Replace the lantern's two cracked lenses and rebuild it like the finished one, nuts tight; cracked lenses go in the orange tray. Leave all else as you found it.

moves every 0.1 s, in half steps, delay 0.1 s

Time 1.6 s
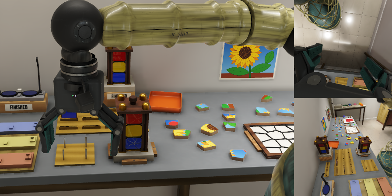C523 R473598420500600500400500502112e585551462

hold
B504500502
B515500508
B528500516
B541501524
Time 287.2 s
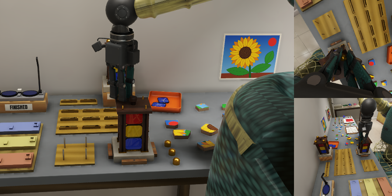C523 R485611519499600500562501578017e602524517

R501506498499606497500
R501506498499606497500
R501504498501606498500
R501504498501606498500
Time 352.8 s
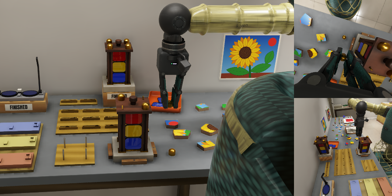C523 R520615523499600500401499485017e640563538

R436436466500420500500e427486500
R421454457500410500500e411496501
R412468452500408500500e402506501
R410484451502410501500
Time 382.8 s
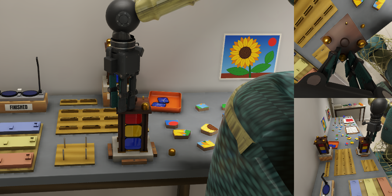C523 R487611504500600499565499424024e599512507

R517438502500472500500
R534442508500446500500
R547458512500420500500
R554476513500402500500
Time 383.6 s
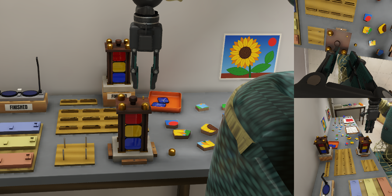C523 R503596507500600500599500510032e621522518

R548524510500394500500
R543534508500396500500
R537544507500394500500
R530548506500394500500e525576535
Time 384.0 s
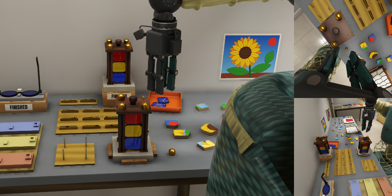C523 R514601510500600500562500579032e633537528

R524552505498394499500e517578533
R519554503498394499500e512574530
R515556501500396500500e509570527
R513556502502396501500e506570523
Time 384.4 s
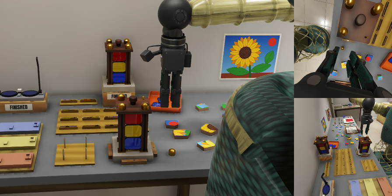C523 R520612511500600500487500599032e637553535

R510558503500394500500e504568520
R508558502500394500500e503566517
R504558500500394500500e504562515
R505558498500396500500e498560513
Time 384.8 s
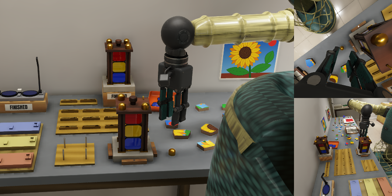C523 R522625512500600500420500560032e639568539

R503562499500410500500
R503564499500428500500
R501554498500458500500
R501540498500484500500
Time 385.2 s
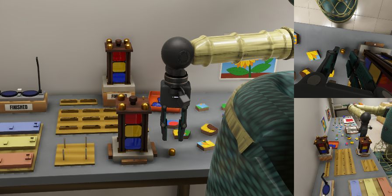C523 R523639512500600500400500497032e639580542

R500522500
R500506500500498500500
hold
hold
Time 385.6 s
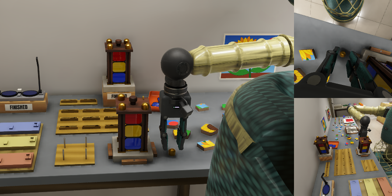C523 R523644512500600500401500489032e639583542

R501514498
R503526499e505520503
R502528501e505522503
R500522500e499516502
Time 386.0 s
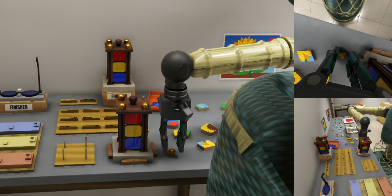C523 R523647512501600500401500489032e639585542

R498512499
hold
R500502500
R500500500500500500476
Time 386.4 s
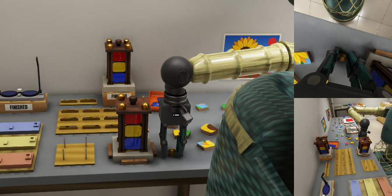C523 R523650512501600500401501489032e639587543

hold
hold
hold
hold
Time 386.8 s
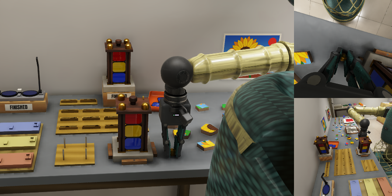C523 R523650512501600500401501489017e639587543

hold
R500476500
R500448500
R500420500
R500404500e504452493
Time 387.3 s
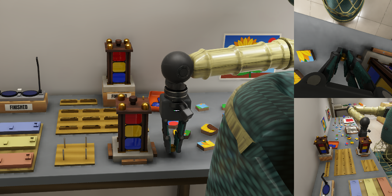C523 R523645512500600500401500489017e639584542

R498402499500494500500e504454493
R497408501500482500500e499458493
R488406505500452500500e489464495
R480408508500424500500e475474497
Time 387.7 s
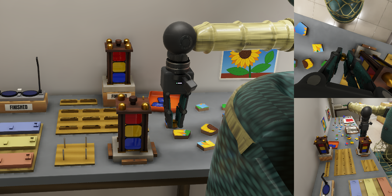C523 R523624512500600500401500483017e640574540

R462416515500410500500e458482499
R445428522500406500500e444490501
R430450528502406501500e426500501
R421470533502410501500
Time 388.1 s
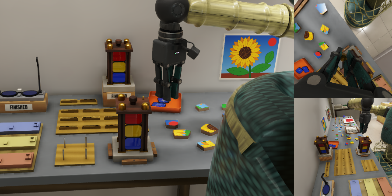C523 R516606515500600499431499428017e631570540

R426494528502426501500e436486495
R439512524502446501500e453478492
R464522514502468501500e477496497
R486530506
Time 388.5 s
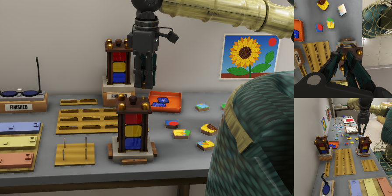C523 R501603521501600500479500402017e617568540

R498524504
R500510500
hold
hold
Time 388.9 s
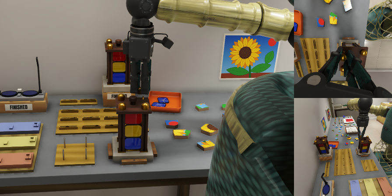C523 R499607522500600500485500401017e616569540

hold
R504500500
R508502497
R510504498
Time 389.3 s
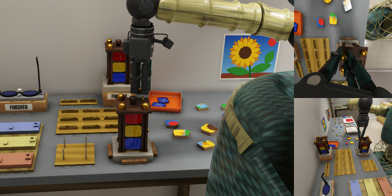C523 R499607522500600500484500401017e616569540

R510504498
R505506498
R501508498
R498510499
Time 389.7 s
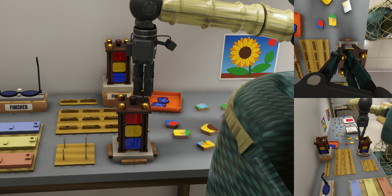C523 R501608522500600500484500401017e618570540

R498508499
R500510500
R500510500
R500508500
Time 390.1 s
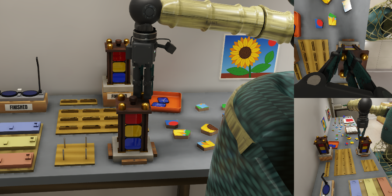C523 R501611522500600500484500401017e618571540

R498506499
hold
hold
R498504499500542500500
R498504499500588500500
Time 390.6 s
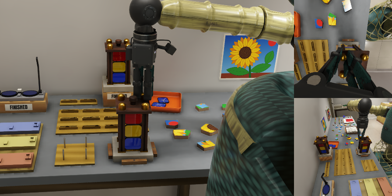C523 R501611522500600500484500401017e618571540

R498504499500606500500e503478495
R498504499500606500500
R498504499500606500500
R498504499500606500500
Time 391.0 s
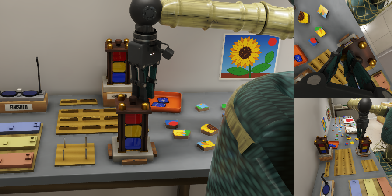C523 R501611522500600500423500436017e619566539

R498504499501606498500
R498504499501606498500e500470491
R498504499500608500500
R498504499500608500500
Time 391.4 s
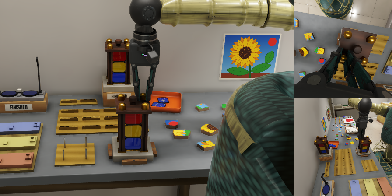C523 R501611522500600500400500509017e620558537

R498504499500606500500
R498504499500606500500
R499504497498606499500
R499504497498606499500
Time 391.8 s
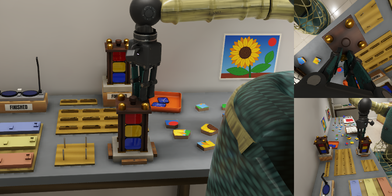C523 R501611522500600500437500578017e620550534

R499504497500608500500e495462482
R499504497501606498500
R499504497499606497500
R499504497500606500500
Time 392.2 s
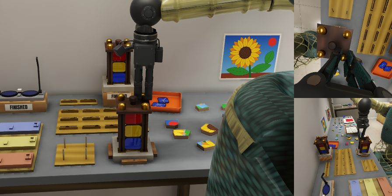C523 R501611522500600500512500599017e620541530

R499504497500608500500
R499504497501608498500
R499504497499606497500
R499504497499606497500
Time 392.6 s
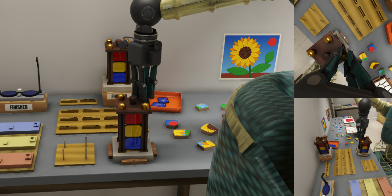C523 R501611521499600500580500560017e619530524

R499504497501606498500
R499504497501606498500
R499504497501606498500
R499504497501606498500
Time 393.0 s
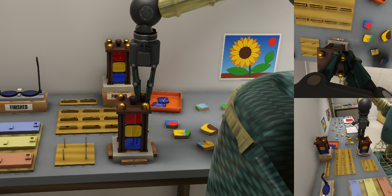C523 R501611521500600500599500485017e615518515

R499504497501606498500
R498504499501606498500
R498504499501606498500
R498504499500604500500
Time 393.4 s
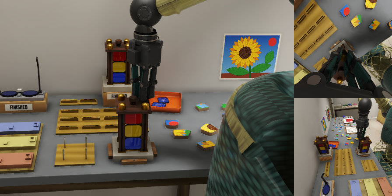C523 R501611521500600500559500419017e610506504

R500504500500584500500
R500502500501566498500
R501504498501556498500e458464437
R500502500501550498500e437452406
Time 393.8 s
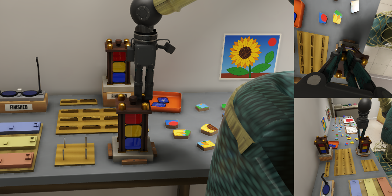C523 R501611521500600500499500400017e603498492

R500502500501530498500e449466428
R500502500501510498510
R500502500501502498508
hold
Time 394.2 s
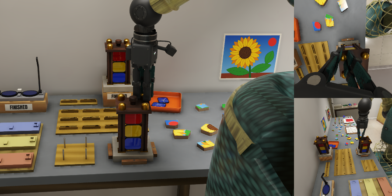C523 R500611521500600499475499403019e595492480

hold
R500500500
hold
hold
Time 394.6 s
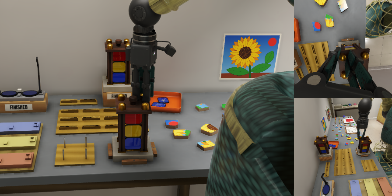C523 R500612521501600500475500403025e594492479

hold
R501478503500482500500
R501462503499462502500
R502470501499434502500
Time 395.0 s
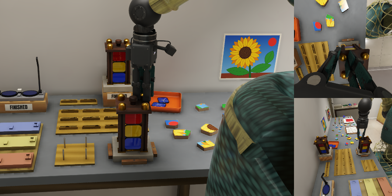C523 R500610521501600500480500402025e595492480

R500490500500408500500
R497500501500394500500
R497502501500392500500
R501500498500392500500
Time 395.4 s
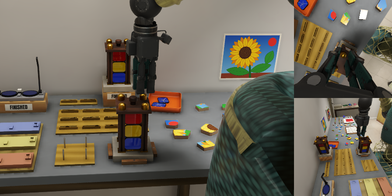C523 R501606521500600500541500409025e605498492

R499500497500392500500
R498502499500394500500
R500502500500394500500
R501500498498392499500
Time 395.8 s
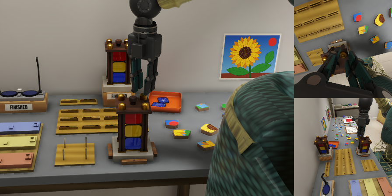C523 R501606521500600501595500467025e613509506

R501500498498392499500
R498502499499394502500
R498502499499394502500
R498500499500392500500
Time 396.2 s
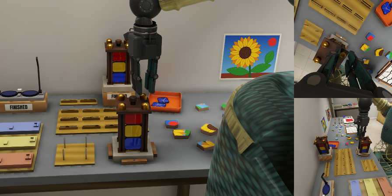C523 R501606521500600500589500546025e618521518

R498500499500394500500
R498500499500394500500
R500500500500394500500
R501500498500392500500
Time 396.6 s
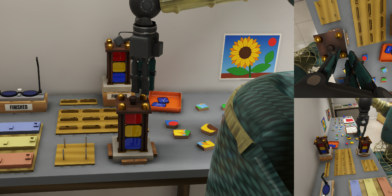C523 R501606521500600500528500596025e620533525

R499500497500392500500
R498502499500392500500
R498502499500392500500
R500500500500392500500
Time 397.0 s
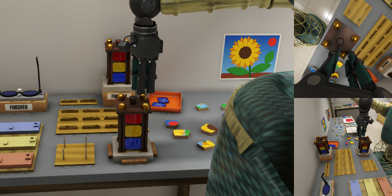C523 R501606521500600500450500586025e620543531

R501500498500392500500
R499500497500394500500
R498500499500394500500
R498500499500392500500
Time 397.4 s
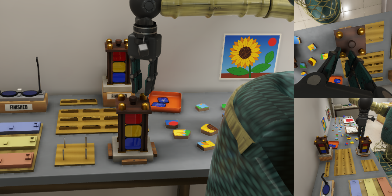C523 R501606521500600500403500523025e620552535

R500500500500392500500
R500500500500394500500
R498500499500398500500e492540512
R498500499500398500500
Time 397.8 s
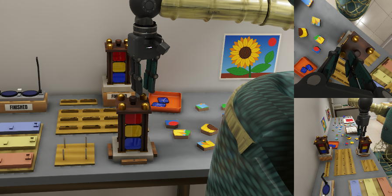C523 R501606522500600500416500446025e619560538

R500502500500398500500
R501512498502418501500
R499528497500446500500
R498526499500472500500
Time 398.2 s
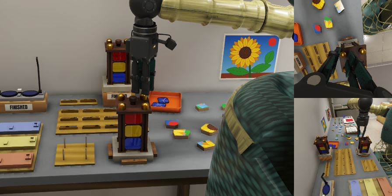C523 R501607521500600500472500404025e618568540

R500518500
hold
hold
hold
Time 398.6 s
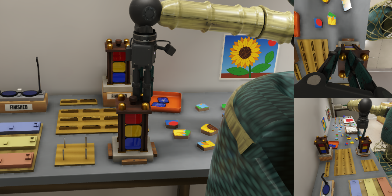C523 R501611521500600500484500401025e618571540

R500500500
R499500502500500500483
hold
R500502500
hold
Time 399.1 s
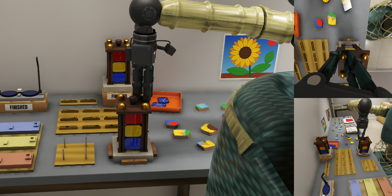C523 R501611522500600500484500401018e618571540

R498500499500506500500
R498500499500544500500
R498500499500584500500e500480496
R498500499500602500500
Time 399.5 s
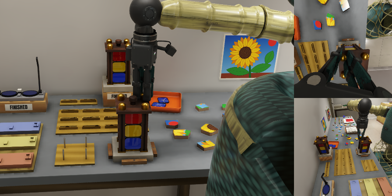C523 R501612522500600500470500404017e619569540

R498500499500606500500
R499500497500606500500
R499500497498606499500e500470491
R499500497498606499500
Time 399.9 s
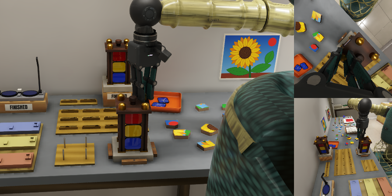C523 R501612522500600500412500453017e620563538

R499500497500604500500
R499500497501604498500
R499500497499606497500e499468488
R499500497498606499500
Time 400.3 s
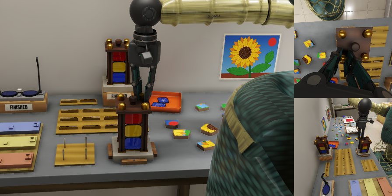C523 R501612522500600500405500530017e620555536

R499500497500606500500
R499500497500606500500
R498500499500606500500
R498500499500606500500
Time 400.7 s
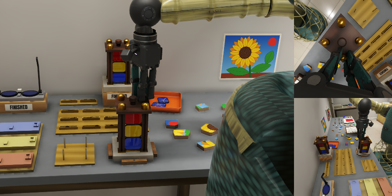C523 R501612522500600500455500589017e620547533

R498500499501604498500
R498500499499606497500
R499500497500606500500e494458477
R499500497500606500500
